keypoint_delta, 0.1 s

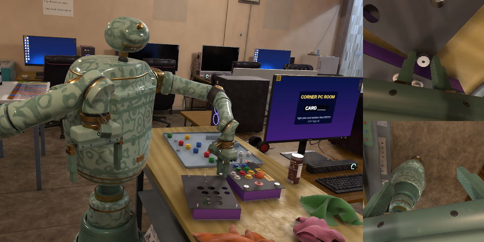R -191 352 731, 1 100 1, -73 1 -68, 110. L 210 557 1209, 0 100 1, -51 -1 86, 27. Base. Camera 1463, 2 27 96, 100 -7 0

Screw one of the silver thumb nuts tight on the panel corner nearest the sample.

R500500500 L500499500510501474491501526 B500500500
